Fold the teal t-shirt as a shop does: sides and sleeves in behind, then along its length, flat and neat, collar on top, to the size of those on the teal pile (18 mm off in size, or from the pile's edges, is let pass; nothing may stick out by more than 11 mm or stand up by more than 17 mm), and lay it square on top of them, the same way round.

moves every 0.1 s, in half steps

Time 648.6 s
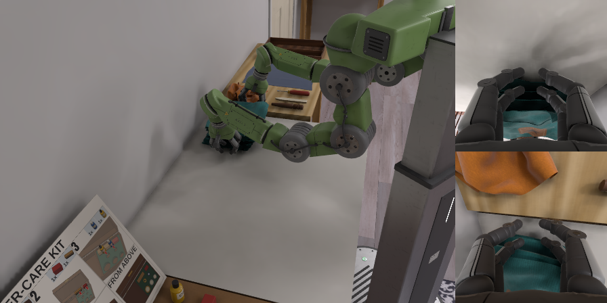C535 R511718648470595509591531474026t518479647i518521646m482526648r482480646e594658599 L489721577512593535404502528022t518519647i518481647m482481647r482519647e547678516

R501500492m500502500 L507498505r500501500
R501500492m500501500r500499501
R500498490m500499500 L505496507
R501496492m500498500
R501496492m500497499r500499500 L505494505
R500494490m500496499 L505492505
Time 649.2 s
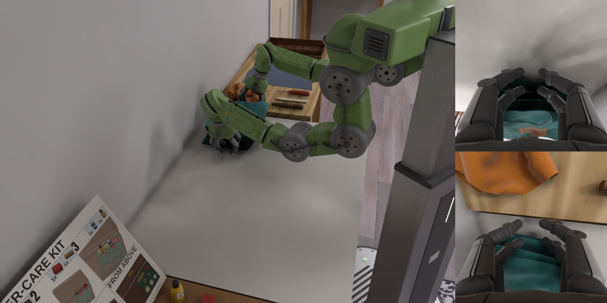C535 R511718648471595509591531474026t518479647i518521646m482526648r482479647e594658599 L489721577512593535404502528022t518519647i518481647m482482646r482519647e547677516

Rm500495499r500499500
Rm500495499r500499500 L505494505r500499499
R501496492m500494499 L505494505m500498500
Rm500493499
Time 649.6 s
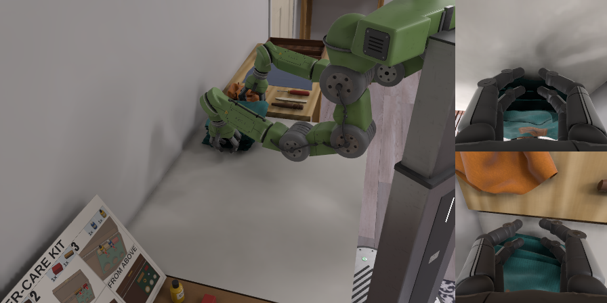C535 R511717648471595509591531474026t518479647i518521646m482524647r482478647e594658599 L489720577512593535404502528022t518519647i518481647m482482646r482520646e547677517

R499496492m500493498 Lm500498501
Lr500499500
Rm500494498 Lm500498501
Rm500494498
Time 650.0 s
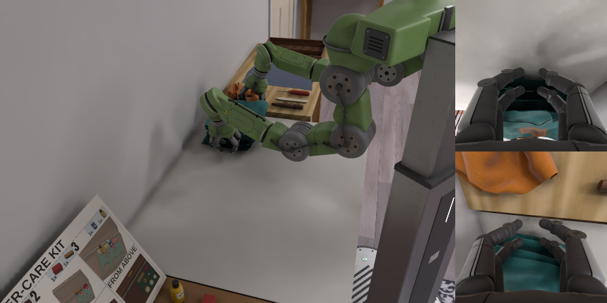C535 R511717648471595509592531474026t518479647i518521646m482522647r482478647e594657599 L489720577512593535404502528022t518519647i518481647m482481646r482519646e547677517

hold
Rr500501499 L505496507r500499501
Rr500502499
R499496492m500494499 L505496505m500498501
hold
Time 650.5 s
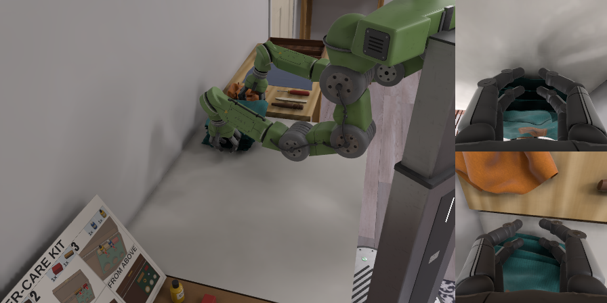C535 R511716648471595509591531474026t518479647i518521646m482521646r482478646e594657599 L489719577512593535404502528022t518519647i518481647m482480647r482518647e547677517

L503498508
R497498494r500502500
R493498495 L501498508r500501501
R493498493 L497498509
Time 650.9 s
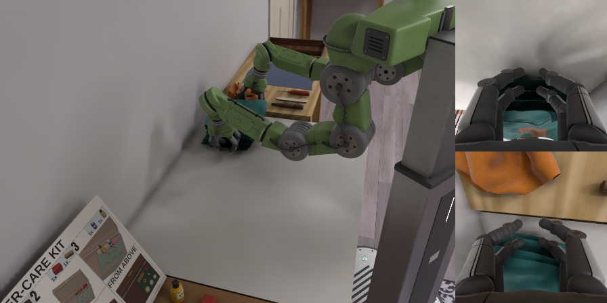C535 R510716649471595509591531474026t518479647i518521646m482520647r482479646e593656599 L489719577512593535404502528022t518519647i518481647m482480647r482518647e547677517

R491498493 L495498509m500501500
R489500494 L495498509m500501499
R489498496m500496499 L495498509r500502500
R489498494 L494496511
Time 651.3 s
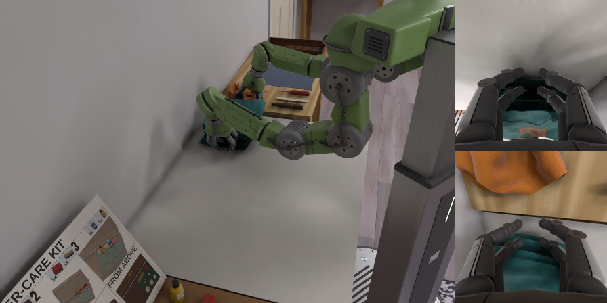C535 R508716649471595509591531474026t518479647i518521646m482520647r482479646e591653600 L486719578512593535404502528022t518519647i518481647m482481646r482518646e545676518

R489498496 L494496511
R489498496 L495498509
R489500494r500500501 L495498509
R491498493 L497498509r500502501
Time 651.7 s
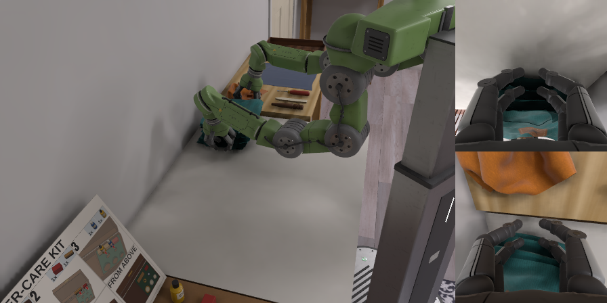C535 R506716650471595509591531474026t518479647i518521646m482520647r482479647e589648602 L484719579512593535404502528022t518519647i518481647m482481646r482519646e543675519

L499498508
hold
Rm500497499 L505498505r500501502
Rr500500499
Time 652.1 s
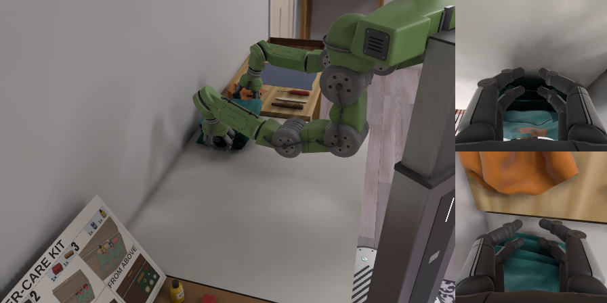C535 R506716650471595509591531474026t518479647i518521646m482520647r482479647e588647602 L484719579512593535404502528022t518519647i518481647m482481646r482519647e542675519

hold
hold
R502500490 L509500505
R506500487 L511500504
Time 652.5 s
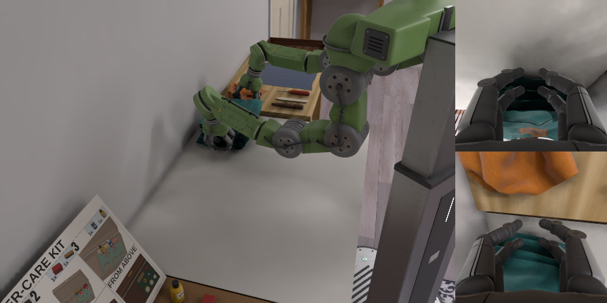C535 R506716650471595509591531474026t518479647i518521646m482521647r482479646e588647602 L484719579512593535404502528022t518519647i518481647m482481646r482521648e542675519

R508500487 L513498504
R510500486 L515498504r500499500
R510500486r500501500 L516498502
R510500486 L516500502r500498499
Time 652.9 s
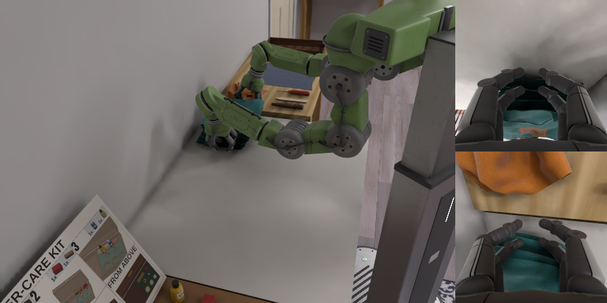C535 R508716649471595509591531474026t518479647i518521646m482521647r482478646e590652601 L486719578512593535404502528022t518519647i518481647m482481646r482521648e544676518

R510500486 L515500504m500499501
R510500486 L515498504r500497499
R510500486r500502500 L515498504
R508498489m500497499 L515498504r500497499
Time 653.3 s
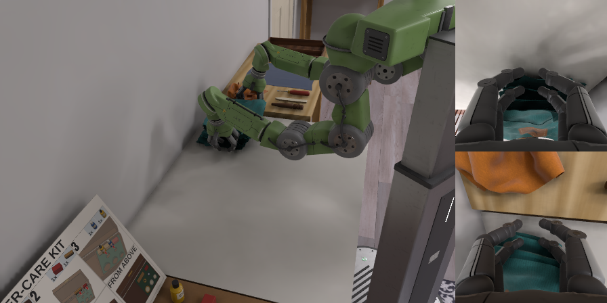C535 R510716649471595510591531474026t518479647i518521646m482521647r482478647e592655599 L488719578512593535404502528022t518519647i518481647m482481647r482520647e546676518

R508500489 L515498504
R506500489 L513500504
R504500487 L511500504r500497500
R502498490r500502500 L509498507
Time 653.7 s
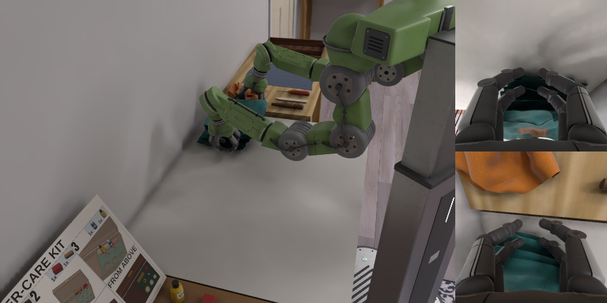C535 R511716648470595510591531474026t518479647i518521646m482521647r482479647e594657599 L489719578512593535404502528022t518519647i518481647m482482647r482519646e547677517

R502498490 L509498507
R502498490m500497499 L509498507
R502498490 L507496507
R500496490 L507494507
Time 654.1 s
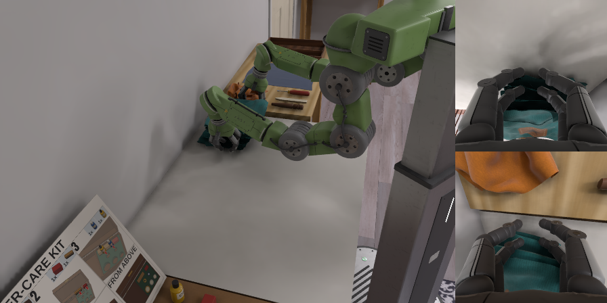C535 R511716648471595509591531474026t518479647i518521646m482521647r482479647e594657599 L489719578512593535404502528022t518519647i518481647m482481647r482519646e547677517

L507494507m500499500
R499494492 L507494505r500497500
R500494490 L507494507
R500494490r500501499 L507494507
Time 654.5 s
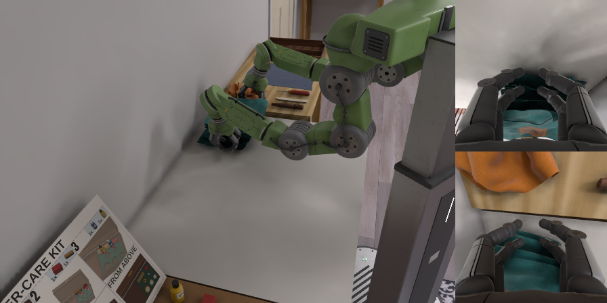C535 R511715648471595509591531474026t518479647i518521646m482521647r482479647e594657599 L489718578512593535404502528022t518519647i518481647m482481647r482519647e547676517

R501494492 L507494505
R501492492 L507494505
R501494492 L507494507
R501494492 Lr500497500
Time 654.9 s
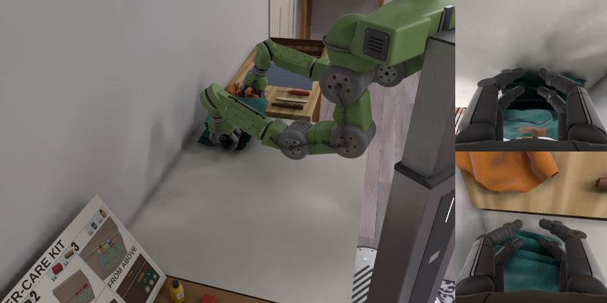C535 R511714648471595509591531473026t518479647i518521646m482521646r482480646e594657599 L489717578512593535404502528022t518519647i518481647m482480647r482519647e547676517

hold
L507498505
hold
Lr500497499
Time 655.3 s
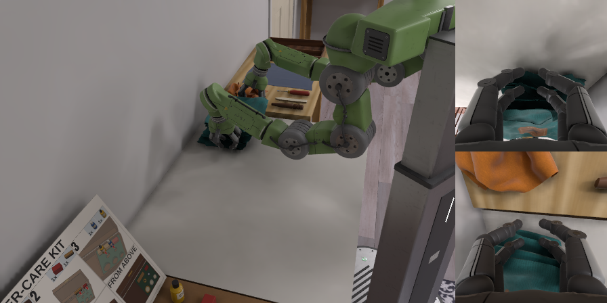C535 R511714648471595509591531473026t518479647i518521646m482521646r482480646e594657599 L489716578512593535404502528022t518519647i518481647m482480647r482519647e547675517

Rr500500501 Lm500501500
R499498492
L505500505
R497498492 L503500506
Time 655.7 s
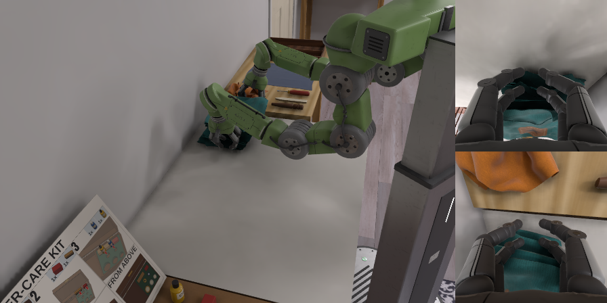C535 R511714648471595509591531474026t518479647i518521646m482521646r482479647e594657599 L489716578512593535404502528022t518519647i518481647m482481647r482518646e547675517

R493500493 L499500508
R491500495 L497500509m500501499
R489500494r500499500 L495500509
R487498496 L493500509r500501501
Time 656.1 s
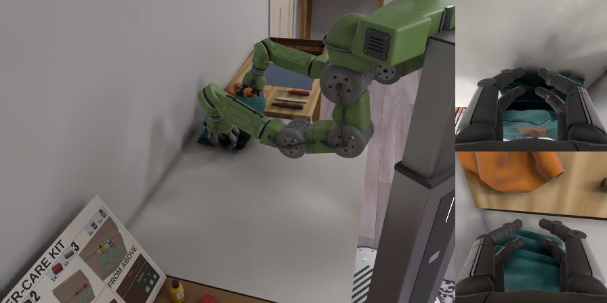C535 R509713648470595509591531474026t518479647i518521646m482521646r482480647e592654599 L488716579512593535404502528022t518519647i518481647m482481646r482515645e545675518

R487498496 L493498509r500502502
R487500494 L493498509r500503502
R487500494 L493500509r500504502
R487498494 L491500509r500504502
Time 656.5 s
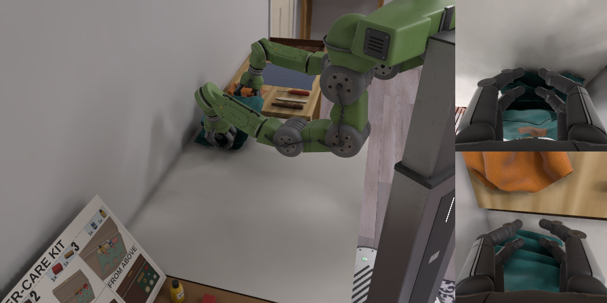C535 R506714649471595509591531474026t518479647i518521646m482521646r482480647e590650601 L485716580512593535404502528022t518519647i518481647m482481646r482516646e543674519

R487498494 L493500509m500500501r500505502
R487500496r500499499 L493500509r500505502
R489500496 L495500509r500506502
R491498493 L495500509r500506502
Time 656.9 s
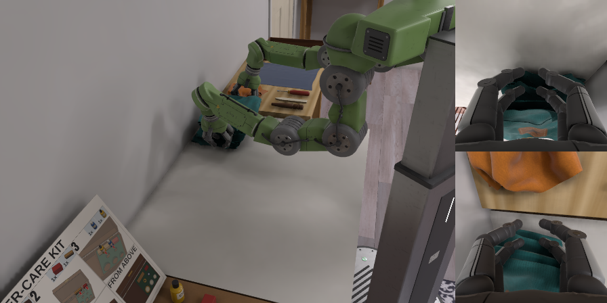C535 R504714650471595509591531474026t518479647i518521646m482521646r482479646e587643602 L483716581512593535404502528022t518519647i518481647m482481647r482518646e541674520

R495498493r500498500 L497498509
R497498492m500496500 L499498508r500505502
Rr500499501
R500500490
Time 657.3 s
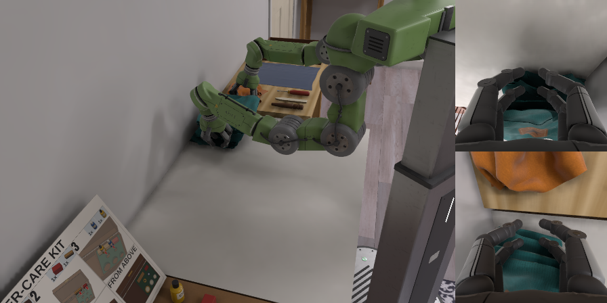C535 R503713650470595509591531474026t518479647i518521646m482521647r482478646e585638603 L482716581512593535404502528022t518519647i518481647m482482647r482519647e540673521

Rm500496499
Rr500500501
hold
R500506490m500496498e498504498 L505508505e499508504
R500518490r500501500e498516498 L505518505e499520504
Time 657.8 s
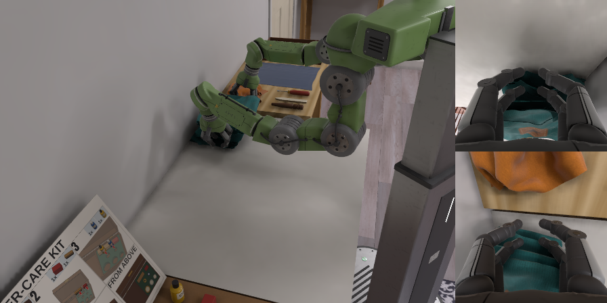C535 R503714650470595509591531474026t518479647i518521646m482521647r482478647e585638603 L482717581512593535404501528022t518519647i518481647m482481647r482520647e540674521

R502524490e500524498 L505524507e497524505
R502518488e499518496 L505516509
Lm500499500r500502501
Rr500501500 L504500501r500501500
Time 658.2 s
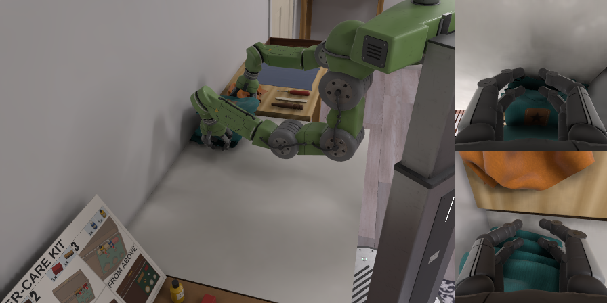C535 R502718650470595509591531473026t518479647i518521646m482519646r482478647e585642603 L482720582512593535404502528022t518519647i518481647m482482646r482522648e540677521

Rm500499500r500502500 Lm500498500r500499500
R505498495
Lr500498499
Rm500500501 Lm500498501
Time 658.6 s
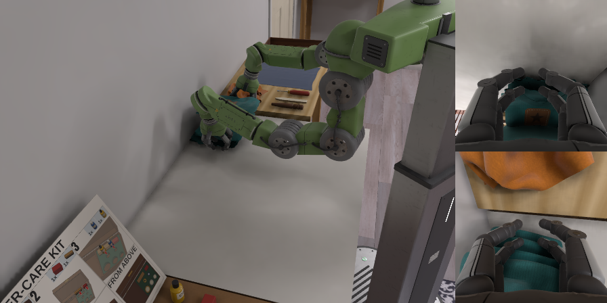C535 R502718650470595509591531473026t518479647i518521646m482519646r482479647e585641603 L482720582512593535404502528022t518519647i518481647m482482646r482522648e540677521

Rm500500501 Lr500497499
Rm500501500 Lm500498501
Rm500500499r500502499 Lr500497499
hold
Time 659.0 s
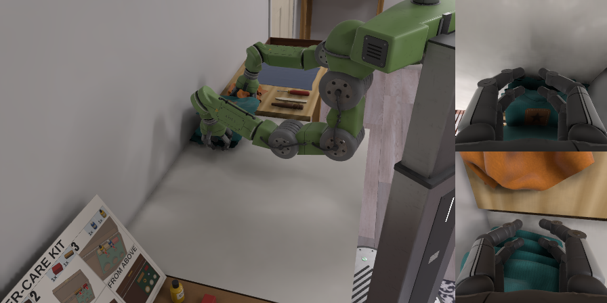C535 R502718650470595509591531473026t518479647i518521646m482520646r482479647e585641603 L482720582512593535404502528022t518519647i518481647m482482646r482520647e540677521

R508498497e504508499 L504498499
Re504508499 Lm500497501
Rm500501500 L502498498r500500501
R507498495r500499500 Lr500501500
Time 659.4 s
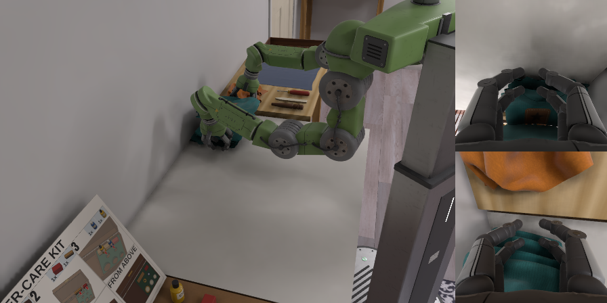C535 R502718650470595509591531473026t518479647i518521646m482521646r482480646e585642603 L482720581512593535404502529022t518519647i518481647m482481647r482519647e540677521

hold
R506498497 L502500498
Rm500499500
R508498497 L504498497
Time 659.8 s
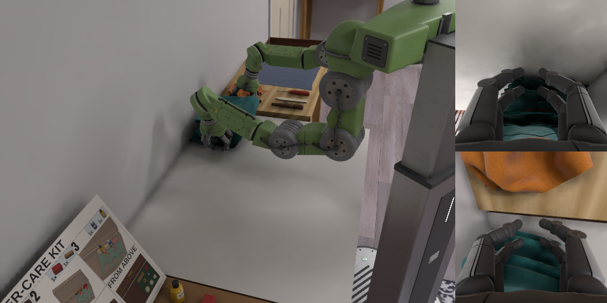C535 R502718650470595509591531473026t518479647i518521646m482522647r482479646e585642603 L482720581512593535404502529022t518519647i518481647m482480647r482519646e540677521

L504498497
R508498499e504508499 L502498498
R508496499 L501498496
R508498499 L501498496
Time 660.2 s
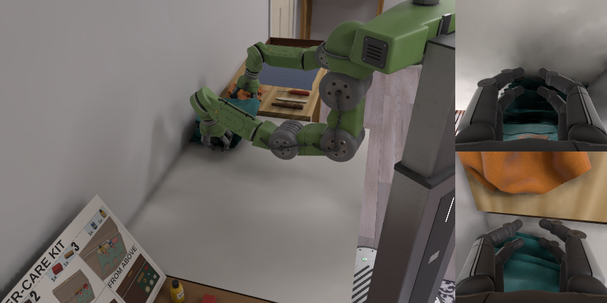C535 R503718651470595509591531473026t518479647i518521646m482521647r482479646e585643603 L481720580512593535404502529022t518519647i518481647m482480647r482519646e540678520

R508496497m500499500 L501498496m500500501
R508498497
R508498497m500499500 L502498498
R508498499 L501498496
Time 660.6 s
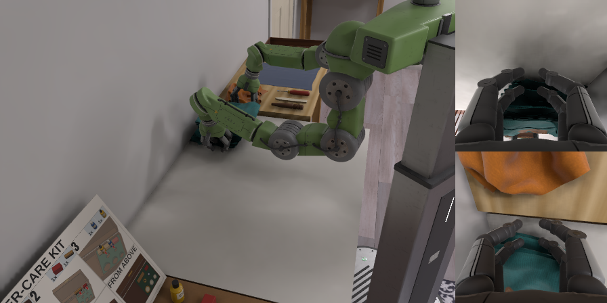C535 R503718651470595509591531473026t518479647i518521646m482520647r482479646e585643604 L481720579512593535404502529022t518519647i518481647m482480648r482519646e540678520

R508500501 L501498496m500500499
R510500500 L501498496m500501499
R510498500m500501500 L501498494
R508496501e502490502 L501498494
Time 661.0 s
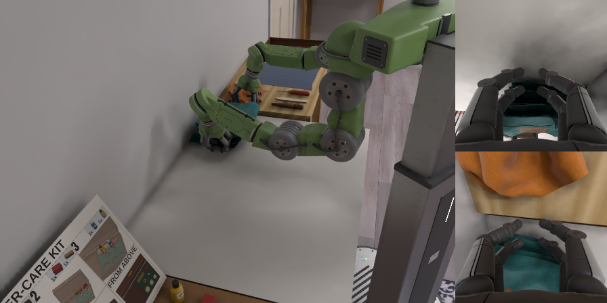C535 R504718652471595509591531473026t518479647i518521646m482520647r482479646e586643604 L481720578512593535404502529022t518519647i518481647m482481647r482519646e540678520

R508496501e502492502 L501498494
R508496501e506508499 L501498494
R510498500 L501498494
R510498500 L501496494
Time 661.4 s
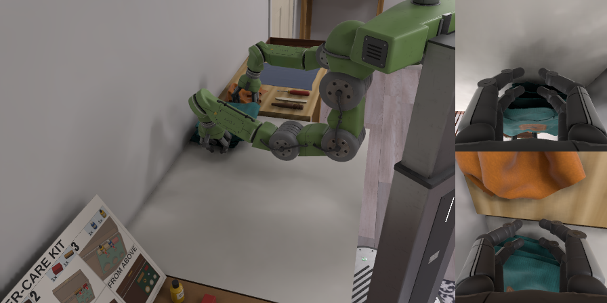C535 R504718653471595509591531473026t518479647i518521646m482521647r482479646e586643604 L480720577512593535404502529022t518519647i518481647m482481647r482519646e540678519

R510496500 L501496494
R510498500 L501496492
R510498500 L503496491
R510496500 L503496493
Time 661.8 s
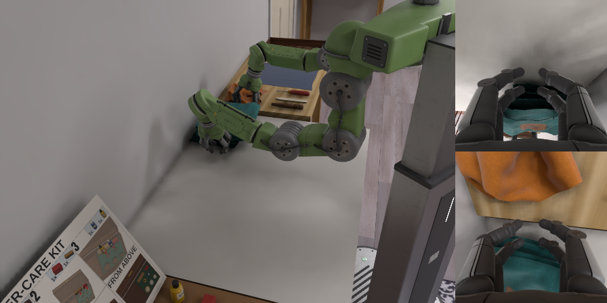C535 R505718653470595509591531473026t518479647i518521646m482521647r482479646e587646604 L480720576512593535404502529022t518519647i518481647m482481647r482519646e540678518

R510498500 L501496494
L501496492
R508498499 L501496492
R510498498 L501496492
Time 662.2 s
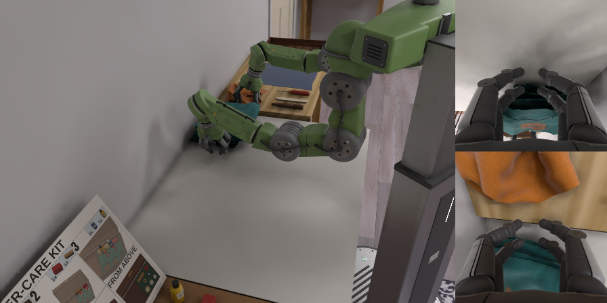C535 R506718654471595509591531473026t518479647i518521646m482521647r482479646e588647604 L480719574512593535404502529022t518519647i518481647m482481647r482519646e540677518

R510498500 L501496492
R508496501 L503496493
L503498495
hold
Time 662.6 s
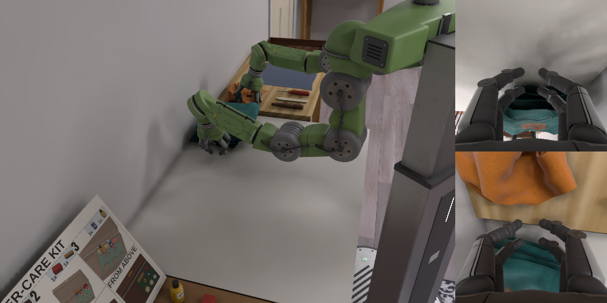C535 R507718654470595509591531473026t518479647i518521646m482521647r482479646e588649604 L480719573512593535404502529022t518519647i518481647m482481647r482519646e540677517

R506498497
hold
hold
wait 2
R508496497
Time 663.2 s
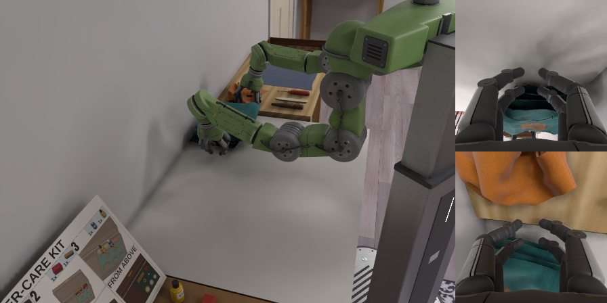C535 R507718654470595509591531473026t518479647i518521646m482521647r482479646e588649604 L480719573512593535404502529022t518519647i518481647m482481647r482519646e540677517

R507496495
hold
R506496497
L502498500
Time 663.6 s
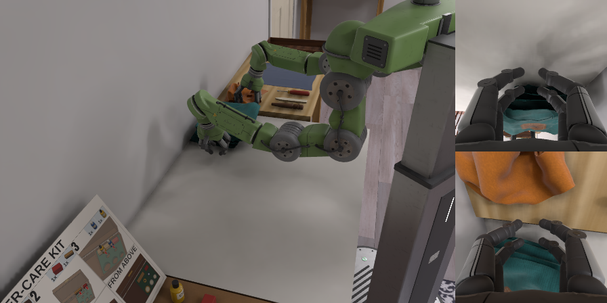C535 R507718654470595509591531473026t518479647i518521646m482521647r482479646e589651604 L480719573512593535404502529022t518519647i518481647m482481647r482519646e540677517

hold
R504496497 Lt500506500i500494500m500495500r500505500
R506490497 Lt500511500i500489500m500489500r500511500
R506486497 L502496500t500516500i500484500m500484500r500516500
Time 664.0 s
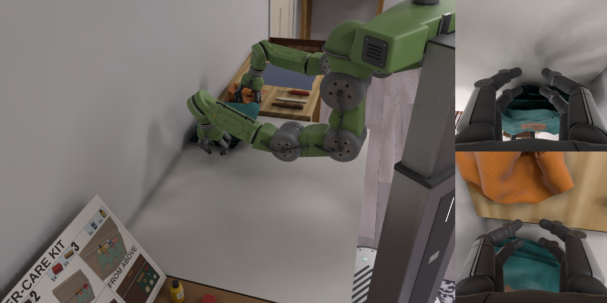C535 R507717654470595509591531473026t518479647i518521646m482521647r482479646e589652604 L480719573512593535404502529036t518527647i518475647m482474647r482526646e540677517

R506484497 Lt500517500i500482500m500482500r500518500
R506480497 L502496498500500502500t500518500i500481500m500481500r500519500
R508478497 L502496498t500518500i500481500m500481500r500519500
R508478497e502508502 L500494498t500518500i500481500m500481500r500519500e498498502
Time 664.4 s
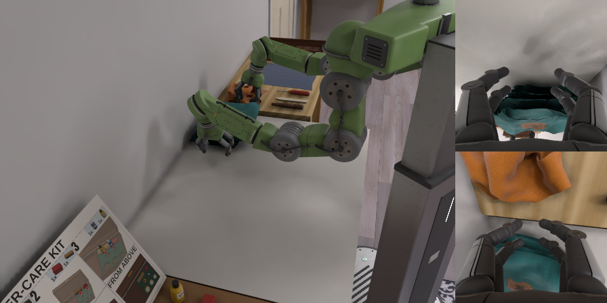C535 R508713654470595509591531473026t518479647i518521646m482521647r482479646e590653603 L479719573512593535404501529080t518549647i518453647m482452647r482548647e540677517

R508476499 L500494500498500500500t500518500i500481500m500481500r500519500
R506476497t500495500i500505500m500506500r500494500 L502496500t500517500i500481500m500481500r500519500
R506474497t500489500i500511500m500511500r500489500 L502494500t500515500i500482499m500482499r500518499
R507474495t500484500i500516500m500516500r500484500 L502496498
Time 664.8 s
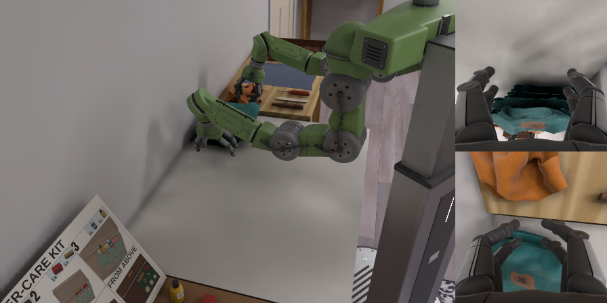C535 R508708653470595509591531473039t518472647i518527647m482528647r482473646e590654603 L479718573512593535404501529125t518570647i518429647m482429647r482571646e540677518

R507472495t500483500i500518500m500518500r500482500 L500496498500500502500t500507499
R507472495500500498500t500482500i500519500m500519500r500481500 L500494498r500501500
R507472491497500496500t500482500i500519500m500519500r500481500 Lt500501499
R504470489497500496500t500482500i500519500m500519500r500481500 L502494500498500500500
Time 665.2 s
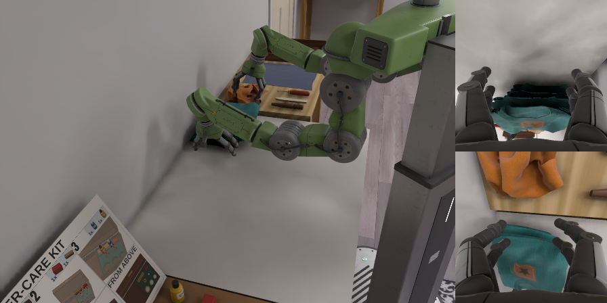C535 R509702652472596508592529473084t518449647i518549647m482550647r482451647e590653603 L479718573511593535404501529126t518574646i518426646m482426646r482574646e540676518

R504472485499500496500t500482500i500519500m500519500r500481500 L500494500
R503474481499500496500t500481500i500519500m500519500r500481500 L500494498
R503474479499500496500i500516500m500516500r500484500 L502496498500500502500
R503472477499500496500t500492499i500510499m500509499 L502496498
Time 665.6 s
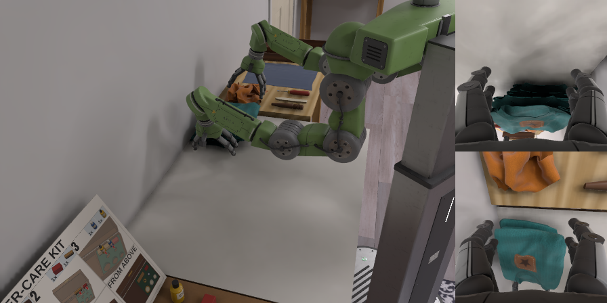C535 R509696648475596508592526473126t518428647i518572647m482573647r482428647e589651601 L478717572510593534404500529126t518574646i518426646m482426646r482574646e539676518

R502474475497500496500t500497499 L502494498
R502474475497500496500 L500494498498500500500
R502476475499500496500 L500496500
R502478473 L502496500
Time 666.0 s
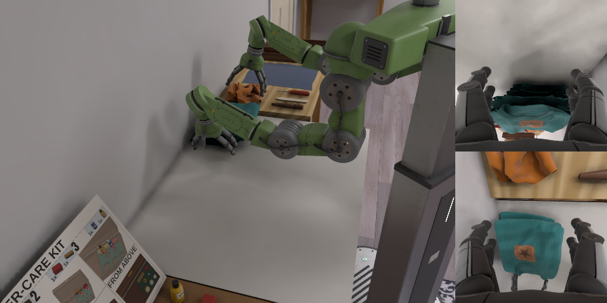C535 R509691643477597507593524472126t518426646i518574646m482573646r482426647e587649599 L478716572510594533404501529126t518574646i518426646m482426646r482574646e539675518

R502480473500500498500 L502494500500500502500
R503480477497500496500
R501482480 L502496500
R501486482500500498500
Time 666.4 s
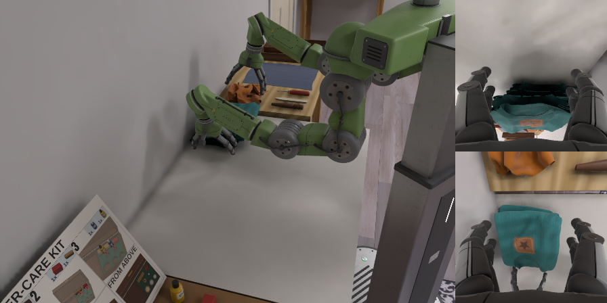C535 R508687638479598506593522472126t518426646i518574646m482574646r482426647e586648597 L478716572510594533404500529126t518574646i518426646m482426646r482574646e539675518

R501488482 L500496498
R502490488
hold
R504498497
hold
R504498499
